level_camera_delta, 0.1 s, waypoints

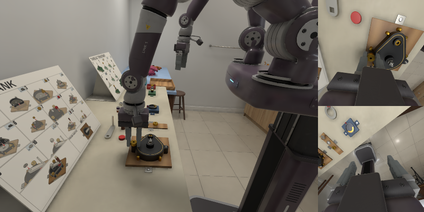R 130 129 897, 0 100 0, 40 0 92, 94. L -66 337 467, 0 100 1, 100 0 5, 23. Base. Camera 387, 3 38 92, 100 -7 0

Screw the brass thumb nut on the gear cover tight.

R500500500 L500499500499581502477 B500500500
